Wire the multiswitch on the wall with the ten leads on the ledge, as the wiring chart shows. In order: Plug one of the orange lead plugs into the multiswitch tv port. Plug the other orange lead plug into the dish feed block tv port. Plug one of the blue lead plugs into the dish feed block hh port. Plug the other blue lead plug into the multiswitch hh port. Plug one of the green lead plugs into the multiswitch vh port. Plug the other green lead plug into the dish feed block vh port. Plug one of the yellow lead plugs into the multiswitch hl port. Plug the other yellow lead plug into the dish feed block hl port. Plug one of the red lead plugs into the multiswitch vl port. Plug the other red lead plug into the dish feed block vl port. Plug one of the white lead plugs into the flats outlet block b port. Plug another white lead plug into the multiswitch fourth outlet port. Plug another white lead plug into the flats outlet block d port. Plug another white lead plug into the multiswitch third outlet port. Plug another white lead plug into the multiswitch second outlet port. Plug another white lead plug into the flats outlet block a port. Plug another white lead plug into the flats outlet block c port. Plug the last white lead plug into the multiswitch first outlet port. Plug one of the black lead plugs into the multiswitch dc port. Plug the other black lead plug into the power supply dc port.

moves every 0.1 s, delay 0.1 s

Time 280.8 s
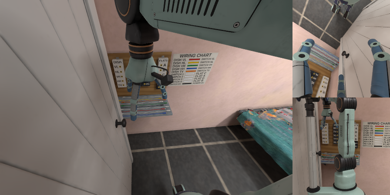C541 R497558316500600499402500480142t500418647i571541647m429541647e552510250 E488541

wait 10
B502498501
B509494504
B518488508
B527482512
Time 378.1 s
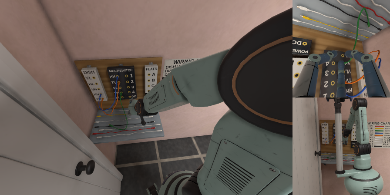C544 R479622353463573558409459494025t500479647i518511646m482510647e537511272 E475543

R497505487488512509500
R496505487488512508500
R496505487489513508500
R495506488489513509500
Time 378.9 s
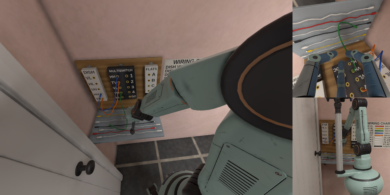C544 R475628342463581545430444544025t500479647i518511646m482510647e536511272 E475543

R493507490489512508500
R493507490489512508500
R492508491488513508500
R491508491488513508500
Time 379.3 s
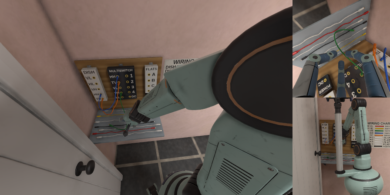C544 R471631337461584538448446566025t500479647i518511646m482510647e534511273 E475543

R491507492488512507500
R494505494492508505500
hold
hold
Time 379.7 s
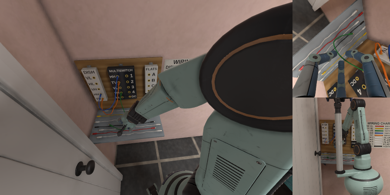C544 R469634334460585533460451578025t500479647i518511646m482510647e533512275 E475543

R500499500500500500500
hold
R500500500
hold
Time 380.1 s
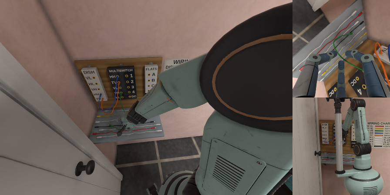C544 R469633334460585533460451578025t500479647i518511646m482510647e533512275 E475543

hold
R497503498496505502500
R493507494491510506500
R491509493489512507500
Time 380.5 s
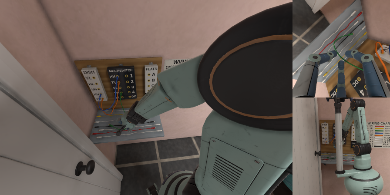C544 R467635333459586531468455583025t500479647i518511646m482510647e531512276 E475543

R490509493488513507500
R490508493488513507500
R490509493488513508500
R490509494489513507500
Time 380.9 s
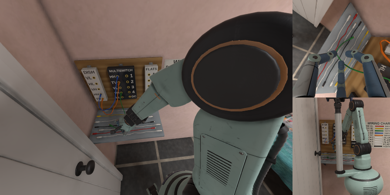C544 R463639330455586524490469595025t500479647i518511646m482510647e528514280 E475543

R490509494488514507500
R490509494488514507500
R490509495489513507500
R490509494489513507500
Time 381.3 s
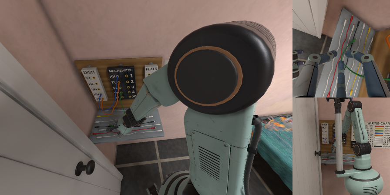C544 R458643327450585519513486598025t500479647i518511646m482510647e524516283 E475543

R490510494488513507500
R490510494488513507500
R489510495488513507500
R490509496489513507500
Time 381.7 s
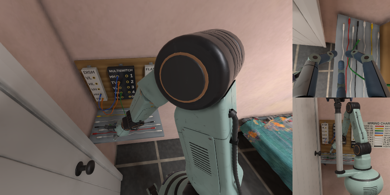C544 R453647325445582514534506594025t500479647i518511646m482510647e519519287 E475543

R490510496489514507500
R490510495489514507500
R490510496489513507500
R490509497490513507500
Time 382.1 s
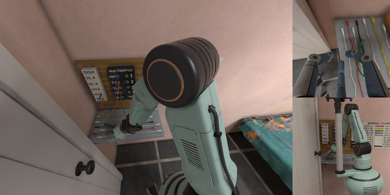C544 R449652323439579513551526582025t500479647i518511646m482510647e514523292 E475543

R490509498490514507500
R491510498489514507500
R491510499489514507500
R491509501490514507500
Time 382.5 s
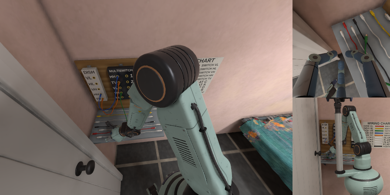C544 R444656322434574514563543564025t500479647i518511646m482510647e509527295 E475543

R491509503490515507500
R491509505490515506500
R491508507490515506500
R492507510490515507500
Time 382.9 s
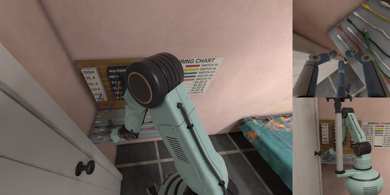C544 R440660324431570518570558541025t500479647i518511646m482510647e504532298 E475543

R493507513490515507500
R494507518490515506500
R495505524490515505500
R496503527490515505500
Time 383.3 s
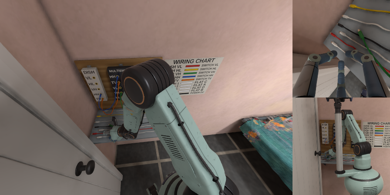C544 R438662332430567524571569515025t500479647i518511646m482510647e502537303 E475543

R496503529490515506500
R496503531490515505500
R495503532489515505500
R496504529491514504500
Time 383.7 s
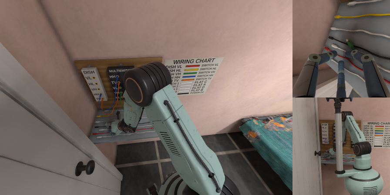C544 R436664346430565529565575487025t500479647i518511646m482510647e502541308 E475543

R497505525493512503500
R498505517495508502500
R499504509497504501500
R500503503
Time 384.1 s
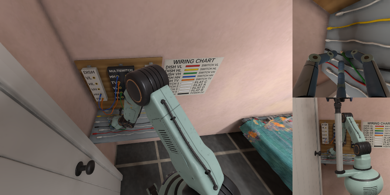C544 R435666354432566532560575473025t500479647i518511646m482510647e501544310 E475543

hold
R500500500
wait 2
R499502498501500501500
R497504495501500502500
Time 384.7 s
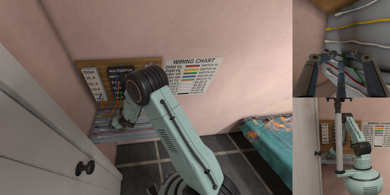C544 R435666354432566532560576473025t500479647i518511646m482510647e501544311 E475543

R497506495
R498507497501500501500
R499507499
R499506500
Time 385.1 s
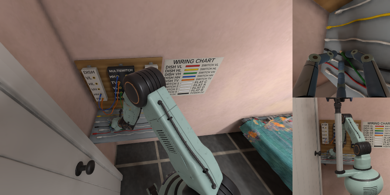C544 R434669352431564533558577474025t500479647i518511646m482510647e499547312 E475543

R499503500
hold
hold
R501501501t500504500i498498500m503498500
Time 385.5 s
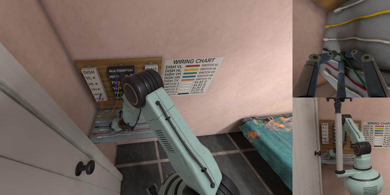C544 R433670352430564533558577474025t500479647i518511646m482510647e498548312 E475543

Rt500506500i496498500m505497500
R500501501i496498500
R500501500t500506500i496498500m505497500
Rt500506500i496497500m505497500
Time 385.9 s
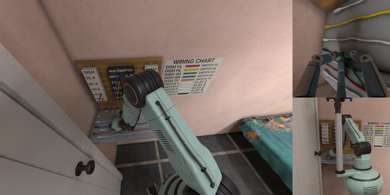C544 R434671353430564533558577474015t500486647i514508646m487508647e498548312 E475543

R500501500t500506500i496497500m505497500
Rt500506500i498499500m503498500
Rt500506499i500501499m501500499
Rt500503498i494498497m507497497
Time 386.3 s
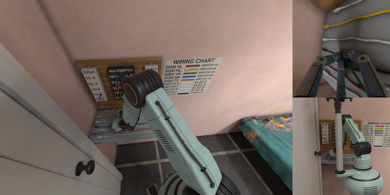C544 R434671353430564533558577474006t500493647i513507647m489505648e498548312 E475543

Rt500511493i482491490m518491489
Rt500520485i470484478m530484476
Rt500526480i466481469m535481466
Rt500524481
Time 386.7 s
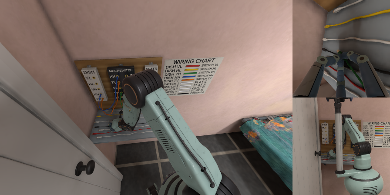C544 R434671353430564533558577474000t500497644i509503645m491503646e498548312 E475543

hold
hold
Rt500522483
R500498500
R500494500
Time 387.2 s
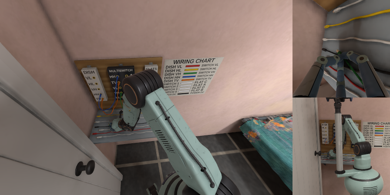C544 R434671353430564533558577474000t500498643i509503645m491503646e498548312 E475543

R501489495499500500500
R502484488497501500500
R503481477495503500500
R504482463493504499500
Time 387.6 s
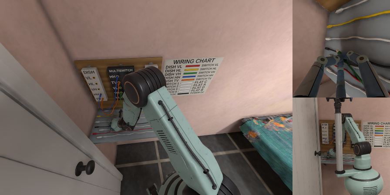C544 R434665349431565532558576471000t500498643i509503645m491503646e500541307 E475543

R505479457491505499500
R506471458490505499500
R504463465491505500500
R500456472492506500500
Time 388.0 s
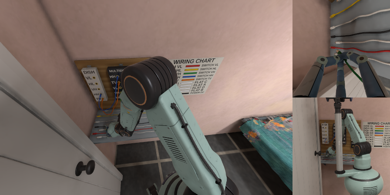C544 R437654331434569529556571457000t500498643i509503645m491503646e507528293 E475543

R495451480493506499500
R490448489494507499500
R485449498495508499500
R481449506496508498500
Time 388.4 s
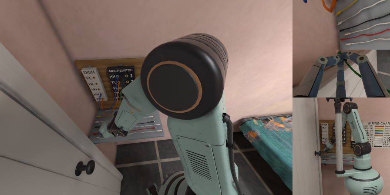C544 R434633324437572529551566445000t500498643i509503645m491503646e519516279 E475543

R481456511497508498500
R484466513498507499500
R487475515500507499500
R487476516501507499500
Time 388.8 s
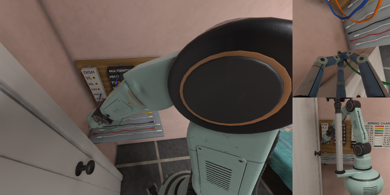C544 R426616328442575532546562437000t500498643i509503645m491503646e523514276 E475543

R486472524501510499500
R484469535501513498500
R484471543502515497500
R486476547503516497500
